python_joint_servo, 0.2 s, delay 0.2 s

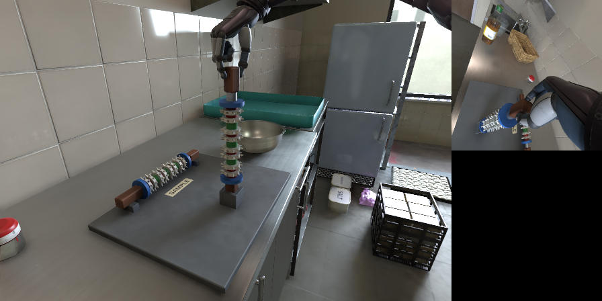R joints 126 44 -121 113 104 -41 13, 475 -68 318, 0 -1 -100, 63 78 0, 12, tips 13 22 104, 13 56 105, 5 36 62, -8 34 55, -18 32 50. Torso joints 812. Base. Camera 284 401 372, 37 -84 -40, -92 -40 -1
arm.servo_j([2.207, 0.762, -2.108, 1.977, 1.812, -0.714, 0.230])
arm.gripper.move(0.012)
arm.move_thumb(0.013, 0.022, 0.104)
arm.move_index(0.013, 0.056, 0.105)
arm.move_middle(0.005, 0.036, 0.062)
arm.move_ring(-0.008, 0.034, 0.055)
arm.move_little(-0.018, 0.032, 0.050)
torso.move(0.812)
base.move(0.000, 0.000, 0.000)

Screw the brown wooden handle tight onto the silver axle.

arm.servo_j([2.318, 0.588, -2.170, 2.126, 1.345, -1.007, 1.484])
arm.gripper.move(0.000)
arm.move_thumb(0.014, 0.034, 0.101)
arm.move_index(0.014, 0.044, 0.102)
arm.move_middle(0.005, 0.036, 0.057)
arm.move_ring(-0.008, 0.034, 0.051)
arm.move_little(-0.016, 0.032, 0.046)
